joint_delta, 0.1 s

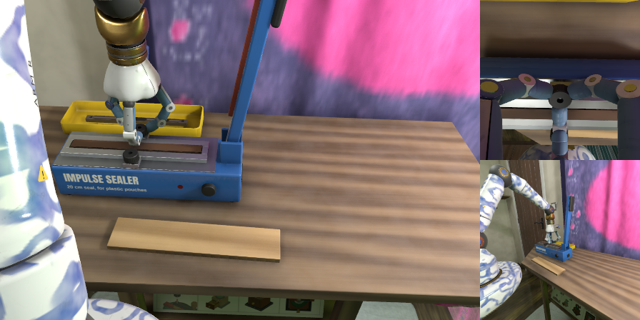R joints -28 28 -19 100 11 53 114, 515 107 83, 1 0 -100, -34 -94 -1, 19, tips 0 -17 131, 15 10 132, -16 9 131. Torso joints 448. Base. Camera -34 -162 527, 75 12 -65, 18 -98 3

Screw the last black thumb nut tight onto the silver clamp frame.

R450512433496542510771485t500504498i494496496m507495495 B500500500
